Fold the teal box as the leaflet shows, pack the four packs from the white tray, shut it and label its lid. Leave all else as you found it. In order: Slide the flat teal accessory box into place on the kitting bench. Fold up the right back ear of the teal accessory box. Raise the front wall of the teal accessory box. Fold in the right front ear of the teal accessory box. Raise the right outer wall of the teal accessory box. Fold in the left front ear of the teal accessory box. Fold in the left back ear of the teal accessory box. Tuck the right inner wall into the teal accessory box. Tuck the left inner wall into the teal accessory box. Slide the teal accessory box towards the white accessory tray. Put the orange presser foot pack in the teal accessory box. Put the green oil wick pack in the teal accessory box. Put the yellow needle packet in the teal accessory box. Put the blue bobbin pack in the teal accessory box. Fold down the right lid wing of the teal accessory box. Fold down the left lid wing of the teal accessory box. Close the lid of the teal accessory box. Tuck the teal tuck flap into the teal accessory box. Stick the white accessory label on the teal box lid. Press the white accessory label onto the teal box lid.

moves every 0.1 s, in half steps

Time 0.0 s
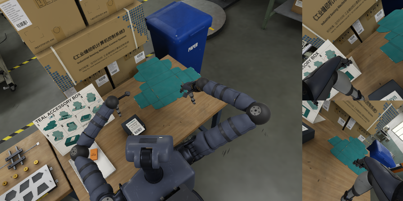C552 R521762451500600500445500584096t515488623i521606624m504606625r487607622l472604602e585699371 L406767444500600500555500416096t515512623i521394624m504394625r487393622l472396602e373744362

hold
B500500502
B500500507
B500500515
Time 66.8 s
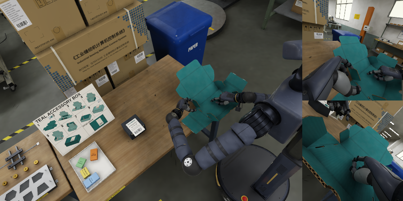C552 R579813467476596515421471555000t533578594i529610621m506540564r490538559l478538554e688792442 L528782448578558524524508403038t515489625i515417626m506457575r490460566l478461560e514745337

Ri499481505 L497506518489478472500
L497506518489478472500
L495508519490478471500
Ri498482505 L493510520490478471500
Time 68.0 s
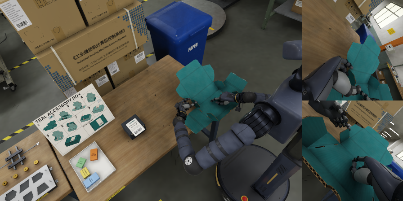C552 R579813467476596515421471555000t533578594i529610621m506540564r490538559l478538554e689792442 L529787460582514556556461427038t515489625i515417626m506457575r490460566l478461560e515750340

L542522513497496495500
L543520503
L531512489501500502500
L524506477505500504500
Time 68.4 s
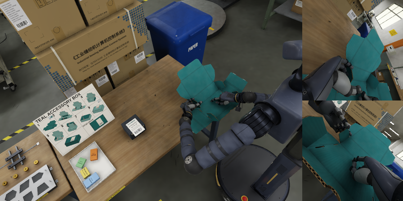C552 R579813467476596515421471555000t533578594i529610621m506540564r490538559l478538554e689792442 L537790461581513557557459429038t515489625i517416626m506457575r490460566l478461560e516751340

L523500471505500504500i498501499
L522500469505502504500
L520502470505502504500i497501499
L523504471504500502500i497500500
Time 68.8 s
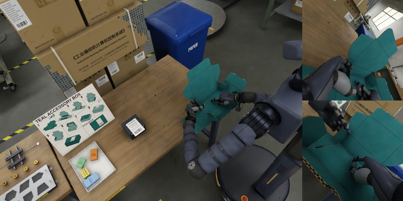C552 R579813467476596515421471555000t533578594i529610621m506540564r490538559l478538554e689792442 L542789455581513558558465427037t516489625i517418625m506457575r490460566l478461560e519752333

L523506471501500502500i497499500
L521508472i497499500
L521512472
L515512478i498499500
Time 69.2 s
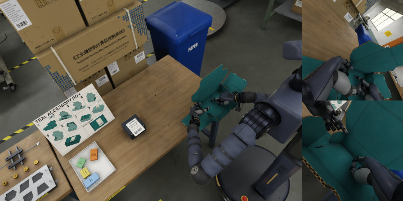C552 R579813467476596515421471555000t533578594i529610621m506540564r490538559l478538554e689792442 L547790449580513558559467426037t516489625i515418625m506457575r490460566l478461560e522752328

Ri498481504
L501510497i497498500
Li497498499
hold
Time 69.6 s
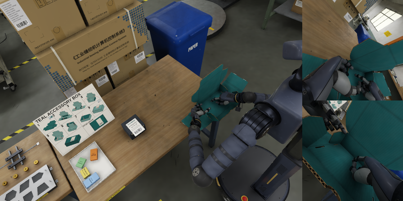C552 R579813467476596515421471555000t533578594i529610621m506540564r490538559l478538554e688792442 L547790448580513558559468426037t516489625i516418626m506457575r490460566l478461560e523752327

R505492497 L499508498499500498500
R505450497498498492500e483500519 L497508499497498499500
R499420494504494502500 L498508501497498499500i496497500
R489412488512490516500i500504500 Li496496500
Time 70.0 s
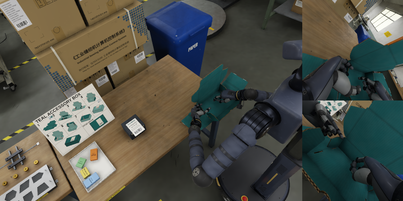C552 R579804466476596516420471553000t533578594i527592625m506540564r490538559l478538554e687792444 L547790449580514559560468427036t516489625i516420625m506457575r490460566l478461560e524752326

R487434477515486526500i501513497 L499508498
R491462468514484529500i501515497 Li496495500
R505488453512484530500i501511497 Li496495499
R523502432511484531500i501506498 Li496494499
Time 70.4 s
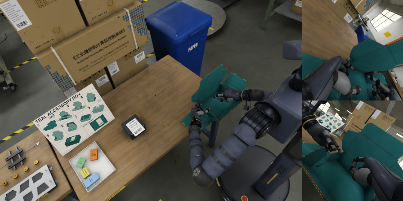C552 R577794459455587522423450540000t533578594i528607622m506540564r490538559l478538554e694790441 L547790449579514559560468427037t515489625i515419626m506457575r490460566l478461560e524752326

R536510413510484529500
R543512406508484530500e591462409
R536514413507484528500e574456396 Li496493499
R523516427507486524500e542454377
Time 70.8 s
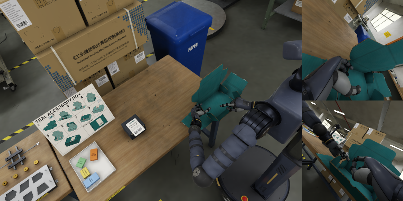C552 R585795440435573520433432528000t533578594i529610621m506540564r490538559l478538554e713783423 L548790449579514559560469426037t515489625i515418625m506457575r490460566l478461560e524752326

R512518436506486522500
R497534437505486520500e459438311 Li497493499
R484552435506486519500e430450344
R479560447505490518500e439478422
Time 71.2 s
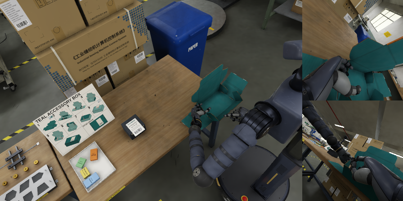C552 R585802425423561516441421518000t533578594i529610621m506540564r490538559l478538554e707771388 L548790448580513559560469426037t515489625i515417625m506457575r490460566l478461560e524752326

R488568475501496511500e464506486
R493564504e481524520
R484544525e484536537
R475518533500498500500e487534537
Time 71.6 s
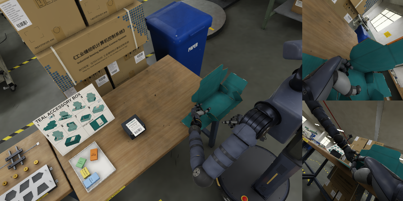C552 R582814424419557515445418517000t533578594i529610621m506540564r490538559l478538554e701775389 L548790448579514559560469427037t515489625i515418625m506457575r490460566l478461560e524752326

R475492528e493522532 Li496492500
R480480525e500516528
R482480524e499516526
R481484527e495518528
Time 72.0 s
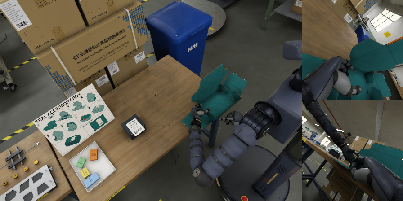C552 R577812430419557515445418516000t533578594i529609621m506540564r490538559l478538554e699780395 L548790448579514559560469426038t515489625i515417626m506457575r490460566l478461560e524752326

R479488528e494518529
R481492523e492514523 L497512499501500502500
R489496513i499502500e494508510 L498518497509500508500
Re498502501 L501522495517500513500
